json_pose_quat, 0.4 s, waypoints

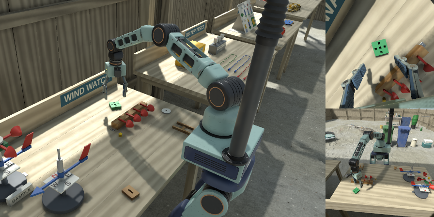R 670 -193 100, 1 0 -100, -59 -81 0, 90. Base. Camera -223 975 919, 39 -76 -52, -86 -50 9
{"arm": {"position": [0.670, -0.193, 0.100], "rotation": [0.001, 0.951, -0.310, 0.004], "gripper": 0.090}, "base": [0.000, 0.000, 0.000]}

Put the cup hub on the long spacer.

{"base": [0.026, -0.030, -0.001]}
